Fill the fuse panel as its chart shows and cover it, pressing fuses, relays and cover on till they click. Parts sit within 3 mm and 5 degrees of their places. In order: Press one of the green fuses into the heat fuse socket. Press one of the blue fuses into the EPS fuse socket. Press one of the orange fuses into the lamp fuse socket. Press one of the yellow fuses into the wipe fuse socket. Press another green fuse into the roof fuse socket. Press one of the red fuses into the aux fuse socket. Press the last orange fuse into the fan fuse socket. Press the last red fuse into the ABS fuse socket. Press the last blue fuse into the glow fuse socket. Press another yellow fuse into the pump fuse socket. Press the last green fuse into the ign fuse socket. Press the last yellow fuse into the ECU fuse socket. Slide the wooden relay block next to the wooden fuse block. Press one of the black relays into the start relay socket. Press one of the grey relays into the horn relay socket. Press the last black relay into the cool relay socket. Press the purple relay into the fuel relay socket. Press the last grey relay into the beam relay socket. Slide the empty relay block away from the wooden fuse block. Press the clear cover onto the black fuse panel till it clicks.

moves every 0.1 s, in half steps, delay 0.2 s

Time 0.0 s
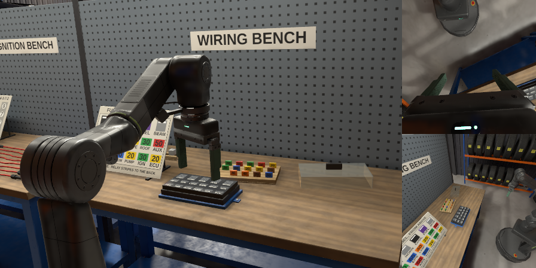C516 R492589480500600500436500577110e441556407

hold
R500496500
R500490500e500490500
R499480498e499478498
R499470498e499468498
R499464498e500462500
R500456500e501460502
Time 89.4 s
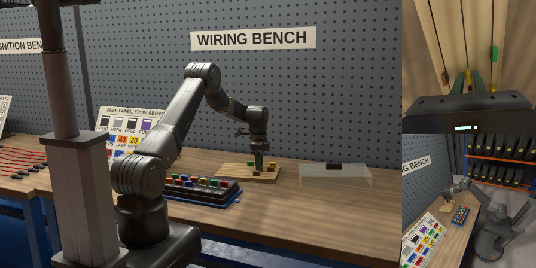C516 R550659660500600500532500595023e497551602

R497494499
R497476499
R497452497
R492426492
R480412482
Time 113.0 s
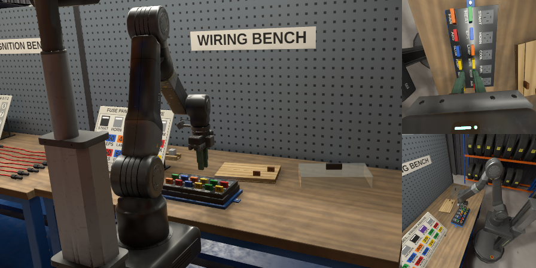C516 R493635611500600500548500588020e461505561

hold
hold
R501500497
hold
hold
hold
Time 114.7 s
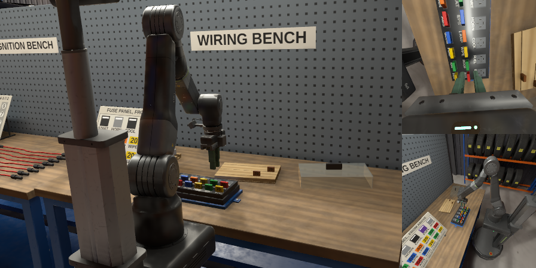C516 R504635610500600500548500588020e472505561

hold
R495502519502500504503
R492504544505500507506
R490506574507500512500
R486508592509500516510
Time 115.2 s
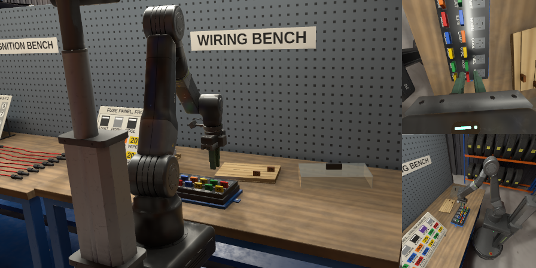C516 R504636612499600500548500588020e472505563

R484510602510500518500
R482510603510500520505
R480508604512500519500
R478508604512500519504
R476508603512500519500
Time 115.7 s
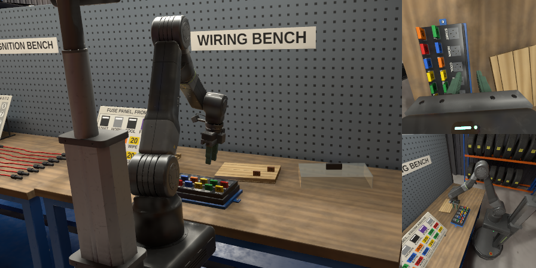C516 R500638637484598508548501588035e476513577

R475510601513500521505
R473510602513500521500
R471508603513500521505
R466508601514500522500
R465508599514500522505
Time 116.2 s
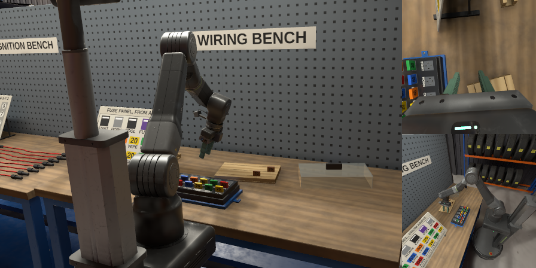C516 R494641667467593518548500588044e480526593

R465508599514500522500
R464508600514500524506
R458508598514500524500
R455508595514500524505
R452508594515502526500
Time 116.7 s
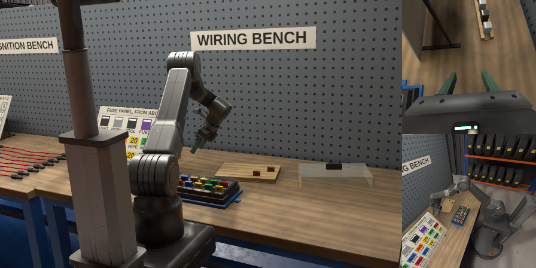C516 R484644695448581528548500588060e483543607

R453508589515502526503
R461506568513500521500
R472502546508500514500
R486498523506502508500
hold
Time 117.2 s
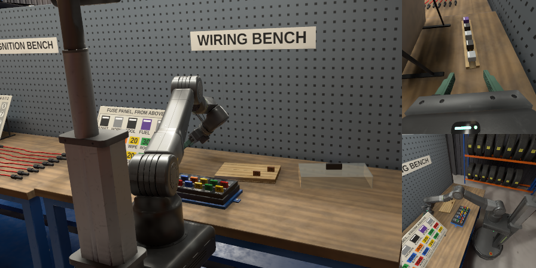C516 R472647719432564536547500588068e483565619

hold
R501498497500500500500
hold
hold
hold
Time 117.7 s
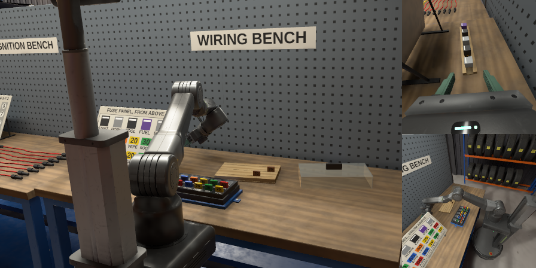C516 R470647723430561538548500588068e483569621

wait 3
R489510505500498500500
R476522510499496498500
R467532514499496498500
R464534517499496498500
R468534516499496498500
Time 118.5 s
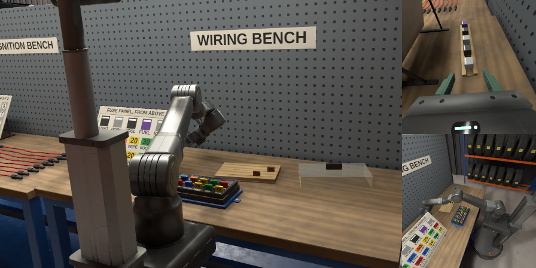C516 R466651725430561536546500589068e481572622

R470528512500496500500
R476522510500498500500
R482518508
R483514507
R485514506
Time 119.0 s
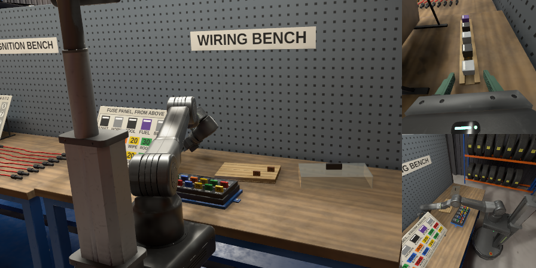C516 R458659729429562534543500590068e477583626

R491506504
hold
hold
R501498497502500499472
hold
R500498496500500500500
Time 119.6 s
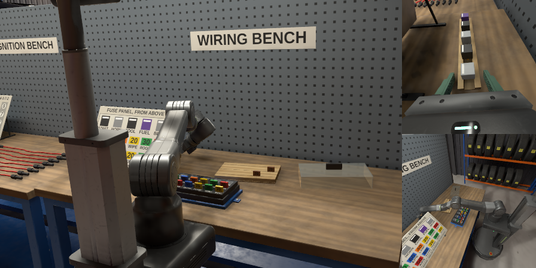C516 R456662731430562534543500590068e475587627

hold
hold
hold
R507498495
R516496491
R529496486
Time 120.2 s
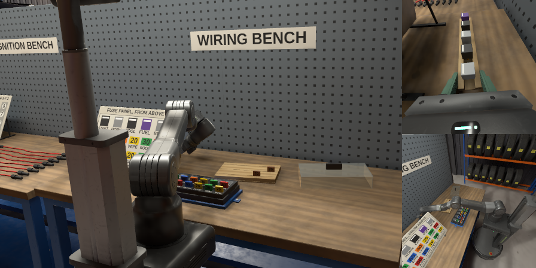C516 R456662731430562534543500590050e475587627

R540496481
R551494477
R560494473
R566496470
R568496472501498502500
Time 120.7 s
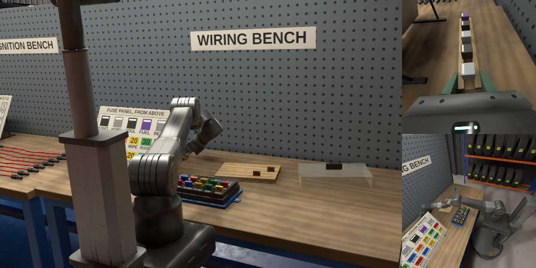C516 R466662726430563534543500590050e480584626

R570496471
R568496470
R568496470
R568496470
R568496470
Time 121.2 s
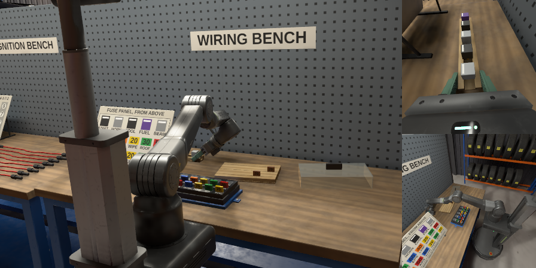C516 R485662719429563533542500591050e491582622

R568496472
R568496470501498502500
R568496470
R568496472
R566498470
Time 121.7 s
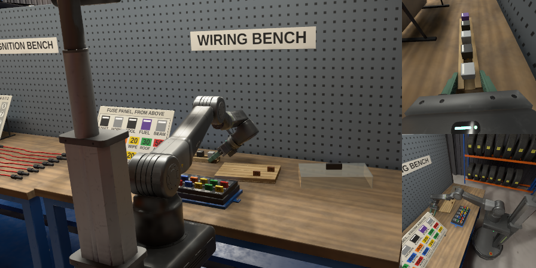C516 R504662711429563532541500591050e501583619

R566498470
R568496470
R562496472500498500500
R553498476
R542500480501500502500
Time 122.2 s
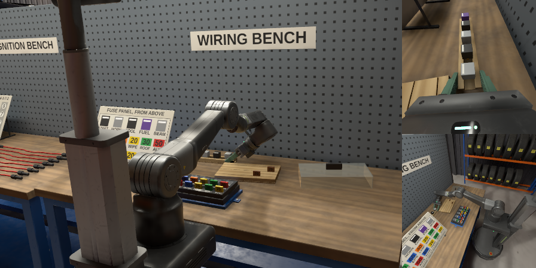C516 R523662703429563532541500591050e512587615

R529498486
R516498491
hold
hold
hold
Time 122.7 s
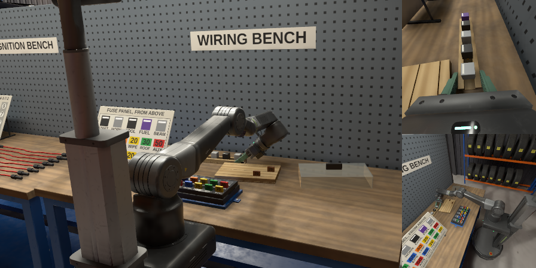C516 R532662699429562532541500591050e517592612

hold
hold
R497494497
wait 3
R497498499502500504500
R497498499501500502510
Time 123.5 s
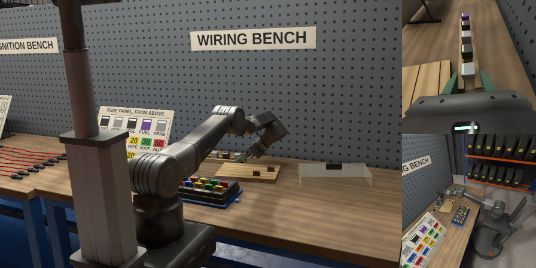C516 R531662699429563532541500591050e517591612

R498498496501500502508
R498496496
hold
hold
hold
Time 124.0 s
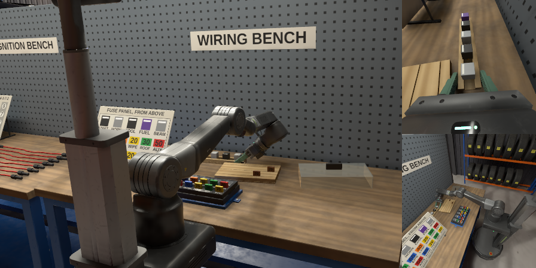C516 R531662699429562532541500591058e517592612

R497496499
R496480500
R492464501499500498500
R486462504496500491500
R483470505493500483496
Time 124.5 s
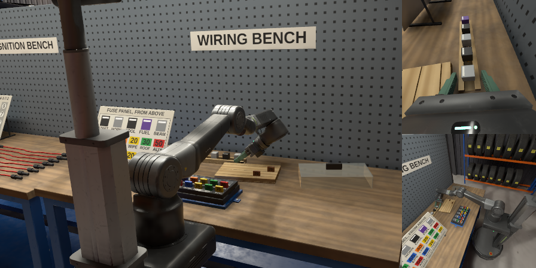C516 R531659700428562532541500591058e517591612

R479482507487500469500
R477490507481500454492
R473490509478500448500
R473490509476500447496
R473488509476500447500
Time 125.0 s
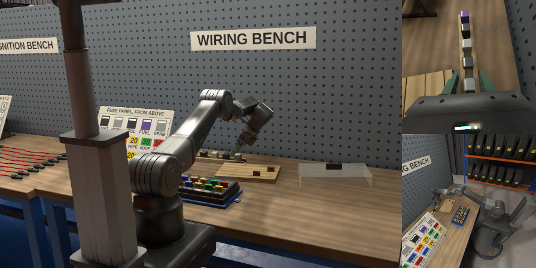C516 R526653702449583523541500591050e507576614

R473488509478500448500
R477488507479500450500
R482486508482500456500
R488492503489500474500
R497498497496500491497
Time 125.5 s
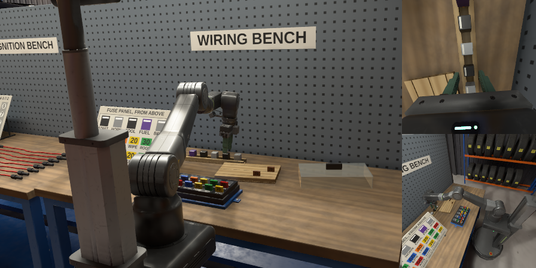C516 R519650705492600504541500591046e487570620

hold
hold
hold
R499498498
hold
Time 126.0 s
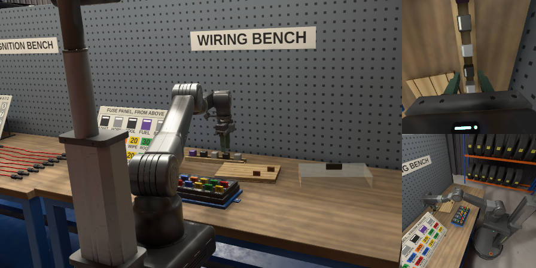C516 R518650705500600500541500591043e483571621

hold
hold
hold
R503500497
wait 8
R500514496
R500532496
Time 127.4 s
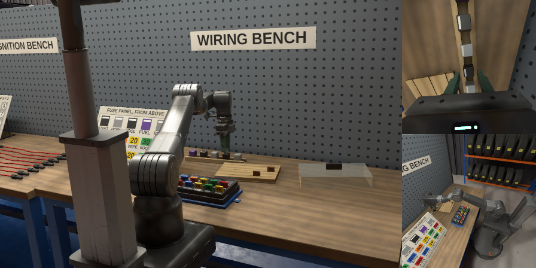C516 R519650705500600500541500591043e483571621

R500540496
R501534497500500500473
R501520497
hold
hold
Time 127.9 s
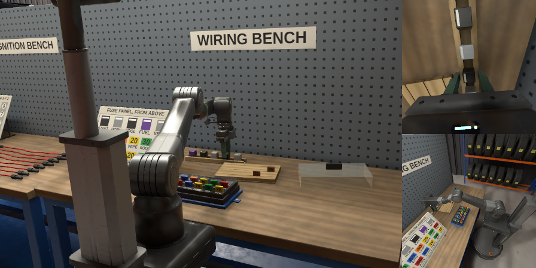C516 R519658705500600500541500591043e483574622

hold
hold
R499494498
R499476498
R498454496
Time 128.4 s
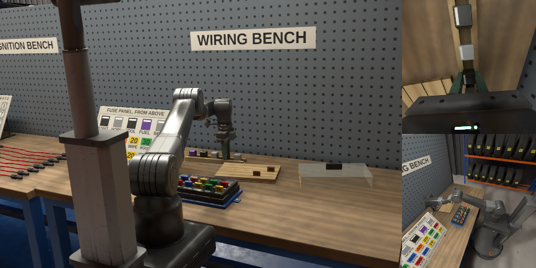C516 R519659705500600500541500591027e483575623

R495430489
R491418484500498500500
R486434476500488500500
R481464471498476501500
R478482468498454501500
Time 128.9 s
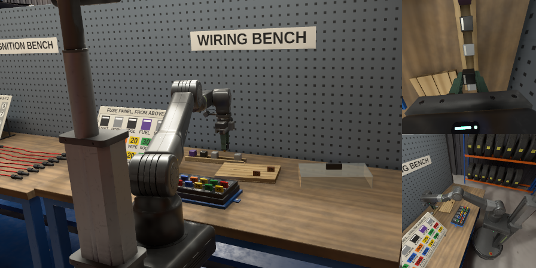C516 R518645704500600500540500592027e482566620

R476490464500434500500
R471494456500426500500
R464496446500426500500
R460496441500426500500
R460496441500424500500
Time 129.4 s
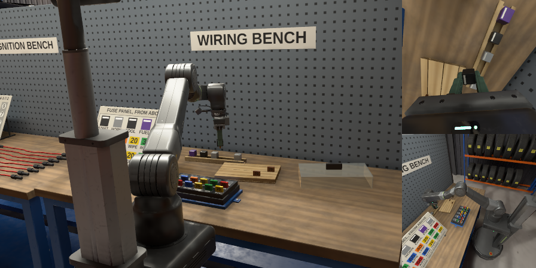C516 R511640694500600500493500600027e478550613

R461496443498424501500
R461496443498424501500
R458496442500424500500
R458496442500424500500
R460496441498426501500
